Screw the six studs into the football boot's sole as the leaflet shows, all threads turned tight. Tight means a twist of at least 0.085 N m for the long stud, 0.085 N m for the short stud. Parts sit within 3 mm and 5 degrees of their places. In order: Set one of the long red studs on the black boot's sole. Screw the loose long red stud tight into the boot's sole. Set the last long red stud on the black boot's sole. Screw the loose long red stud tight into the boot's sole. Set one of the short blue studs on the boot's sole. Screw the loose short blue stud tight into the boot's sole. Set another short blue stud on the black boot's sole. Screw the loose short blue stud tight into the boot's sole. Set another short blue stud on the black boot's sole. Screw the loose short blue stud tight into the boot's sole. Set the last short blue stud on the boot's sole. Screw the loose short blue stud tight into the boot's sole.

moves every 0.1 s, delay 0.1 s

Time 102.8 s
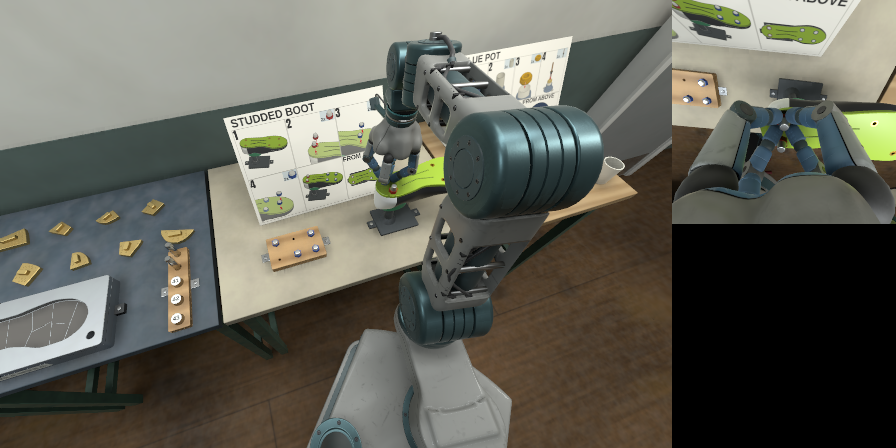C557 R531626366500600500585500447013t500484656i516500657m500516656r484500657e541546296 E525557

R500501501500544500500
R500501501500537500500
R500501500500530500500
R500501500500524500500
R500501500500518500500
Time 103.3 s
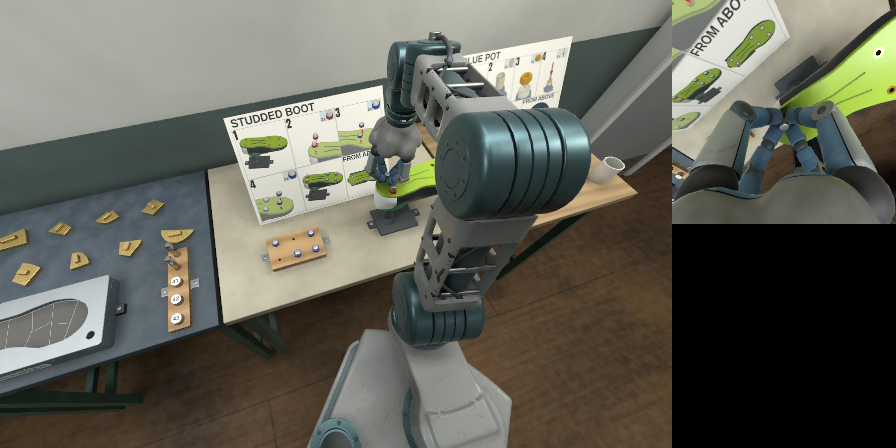C557 R531626366500600500538500407013t500484656i516500657m500516656r485500657e538546295 E525557

R500501500500511500500
Rt500507497i487500493m500488494r513500493
hold
Rt500503499i493500496m500492497r507500497
Rt500502499i495500498m500494498r505500498
R500501500t500501499i497500499m500497499r503500499
R500500500t500501500i499500500m500500499r501500500
R500497500t500498500i502500500m500502500r498500500
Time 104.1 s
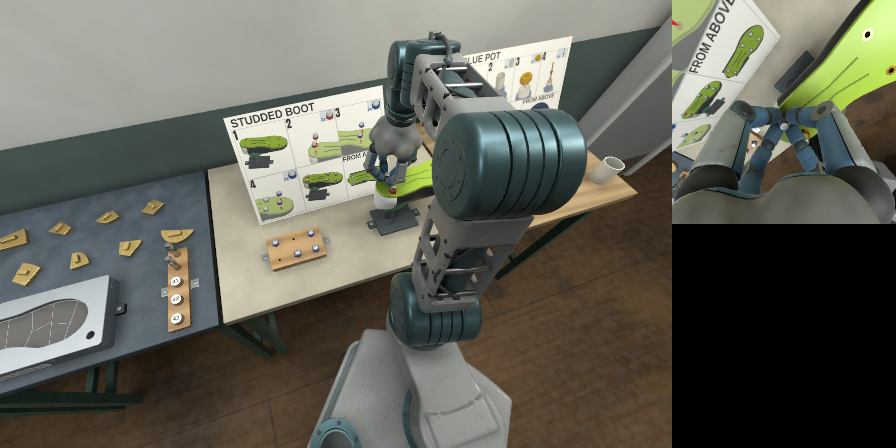C557 R531625366500600500529500404015t500483656i517500657m500517657r484500657e538546295 E525557

R500493500t500496500i504500500m500504500r496500500
R500487500t500499499i501500499m500501499r499500499
R500482500t500490500i510500500m500510500r489500500
R500484500t500491501i510500501
Rt500491501r490500501
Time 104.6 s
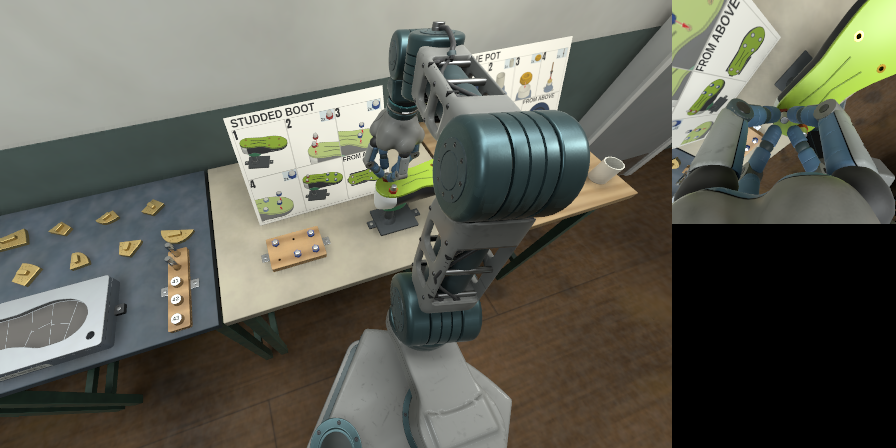C557 R531620366500600500529500404027t500477656i522500657m500523657r479500657e538546294 E525557

Rm500504501
hold
hold
Ri502500500m500501500r498500500
Rt500491503i514500504m500510503r486500504
Rt500470506i544500505m500530506r456500505
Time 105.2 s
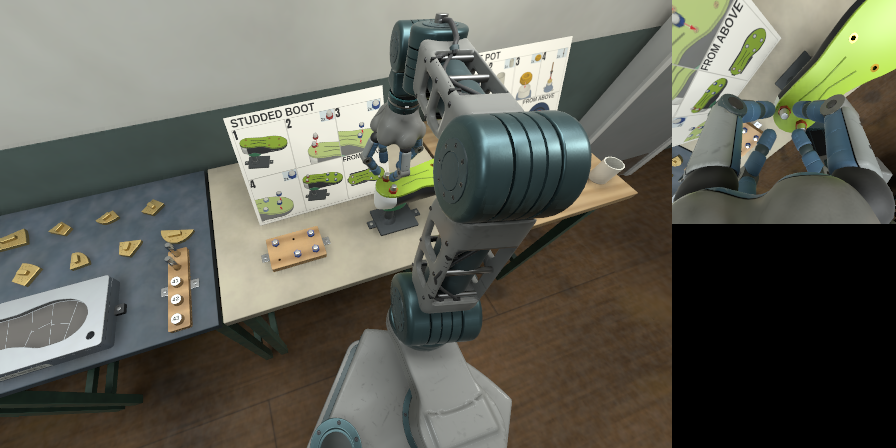C557 R531619366500600500529500404042t500469658i531500658m500530658r469500658e538546294 E525557

Rt500454504i572500495m500548503r428500495
Rt500447498i579500480m500554498r421500480
Rt500463494i558500476m500541494r441500476
Rt500479495
Ri514500489r487500490
